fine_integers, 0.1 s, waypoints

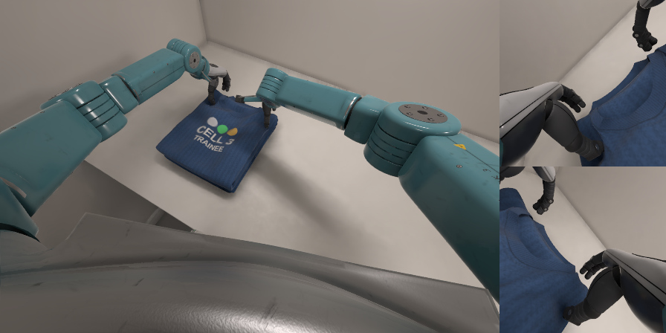R 600 28 64, -3 0 -100, 100 -7 -3, 68, tips 14 2 123, 21 86 125, 4 85 125. L 666 220 65, -3 1 -100, -94 33 3, 70, tips 16 -1 123, 21 -86 125, 4 -85 125. Base. Camera 123 11 585, 45 8 -89, 18 -98 0
59959,2827,6437,-22879,-21230,402,6830,1376,237,12333,2126,8622,12517,406,8511,12549,66612,21992,6509,18087,-25438,-358,7015,1627,-69,12286,2078,-8620,12496,442,-8546,12532,0,0,0

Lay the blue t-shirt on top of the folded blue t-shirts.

60138,2777,6520,-22886,-21241,294,6252,1484,714,12442,2128,8530,12528,407,8581,12553,66647,21995,6503,18111,-25470,-311,7015,1629,-85,12342,2078,-8607,12494,456,-8598,12523,27,1,-3
